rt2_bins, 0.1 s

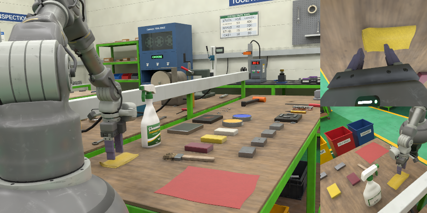R 510 259 898, 8 3 -100, 96 26 8, 59. Camera -303 -473 1213, 83 54 -14, 54 -84 -5

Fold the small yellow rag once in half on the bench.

0 126 129 126 127 129 121 96
